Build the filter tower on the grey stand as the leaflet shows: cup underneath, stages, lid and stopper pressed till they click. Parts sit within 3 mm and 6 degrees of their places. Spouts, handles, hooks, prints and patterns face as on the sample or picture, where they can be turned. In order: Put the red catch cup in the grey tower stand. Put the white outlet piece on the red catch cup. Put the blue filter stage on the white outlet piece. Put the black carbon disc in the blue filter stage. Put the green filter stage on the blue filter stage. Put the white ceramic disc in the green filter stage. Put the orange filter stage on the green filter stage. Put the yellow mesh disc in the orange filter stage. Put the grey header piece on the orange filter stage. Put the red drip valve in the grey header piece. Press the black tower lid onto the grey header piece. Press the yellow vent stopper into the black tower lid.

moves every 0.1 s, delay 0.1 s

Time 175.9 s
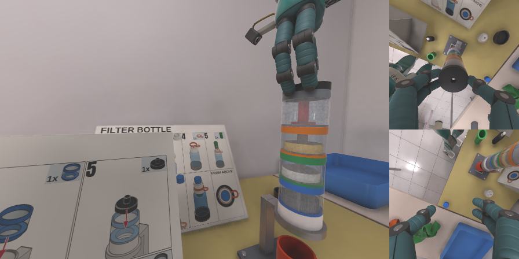C504 R586483289500600500430500571068t500457645i512542646m488542646e632446235 L538485300506600493577500564046t500532645i512470646m488469645e466442278

L501499500
L501497500
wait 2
L501499500t500472491i500522494m500522495
L500501500t500490498i500508499m500508499
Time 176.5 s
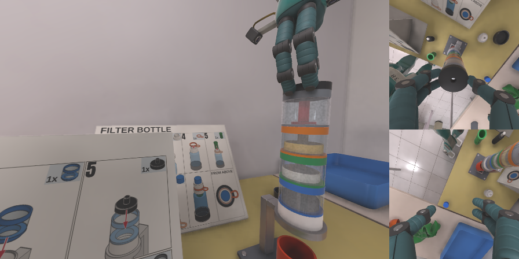C504 R586483289500600500430500571068t500457645i512542646m488542646e632446235 L538485300506600493577500564046t500532645i512469646m488468646e467442278

Lt500501500i500499500m500499500
Lt500502500i500498500m500498500
L501499500t500503500i500497500m500497500
L501497500t500503500i500496500m500496500
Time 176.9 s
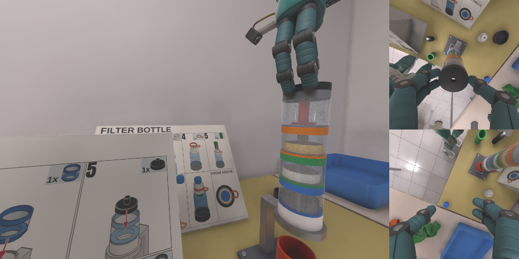C504 R586483289500600500430500571068t500457645i512542646m488542646e632446235 L538485300506600493577499564051t500535645i512467646m488466646e467442278

L500491500t500509500i500490500m500491500
L498485500t500507500i500492500m500493500
L487482500
L474483500i500498500
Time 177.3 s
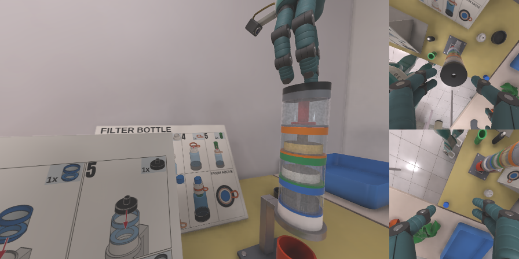C504 R586483289500600500430500571068t500457645i512542646m488542646e632446235 L536479300506600494577499564066t500542645i512459647m488459646e465439277

L460490501501500501500
L452498501
L449504501m500500501
L449507501
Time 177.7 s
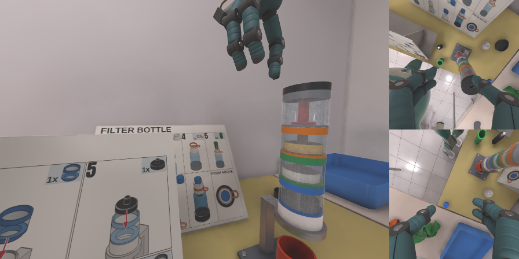C504 R586483289500600500430500571068t500457645i512542646m488542646e632446235 L516477301506600495577499564067t500543645i512458647m488458646e445438281

L449508501500500501500
L449509501
L450510501
L450512501500500501500e454506491
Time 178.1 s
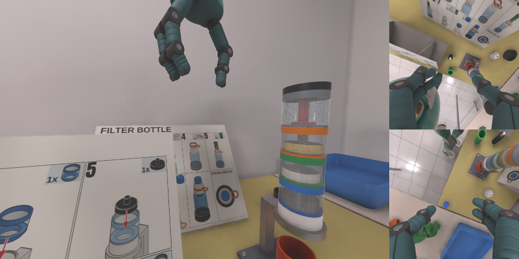C504 R586483289500600500430500571068t500457645i512542646m488542646e632446235 L494481301505600496577499564067t500543645i512458647m488458647e422442280

L451513501
L451514500
L451516501500500501500
L452518501
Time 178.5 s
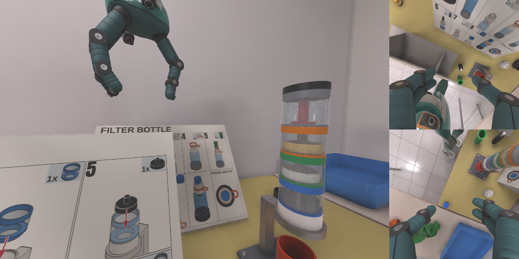C504 R586483289500600500430500571068t500457645i512542646m488542646e632446235 L472487301504600496577499564067t500543645i512458647m488458647e403446274

L452519501500500501500
L453519501
L453521501501500501500
L454522501
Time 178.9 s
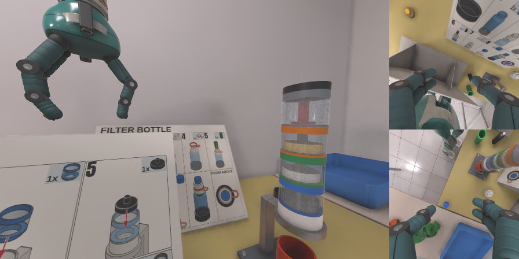C504 R586483289500600500430500571068t500457645i512542646m488542646e632446235 L450496301503600497577499564067t500543645i512458647m488458647e386452264

L455523501
L455524501500500501500
L455526501e477506472
L455527500501500501500
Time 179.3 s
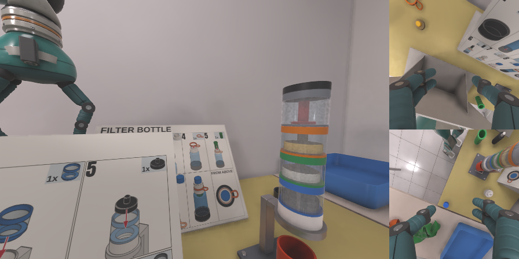C504 R586483289500600500430500571068t500457645i512542646m488542646e632446235 L430507301503600497577500564067t500543645i512458647m488458647e375457252

L456527501
L457528501
L458528501501500501500
L458530501
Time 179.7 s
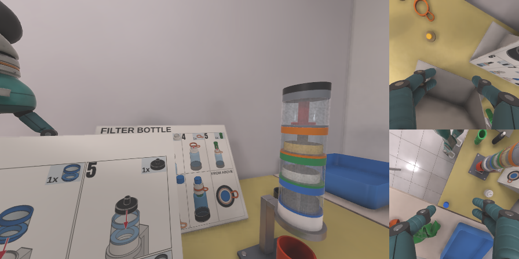C504 R586484289500600500430500571068t500457645i512542646m488542646e632446235 L411519301502600498577500563067t500543645i512458647m488458647e368460241

L459531501
L460532500501500501500
L461534500
L464536501
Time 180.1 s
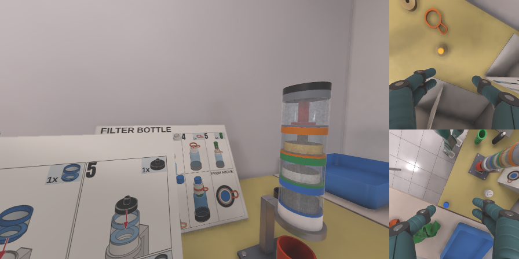C504 R586483289500600500430500571068t500457645i512542646m488542646e632446235 L393534301501600499577500563067t500543645i512458647m488458647e364464234

L470537501501500501500
L476536500
L485528500
L494519500
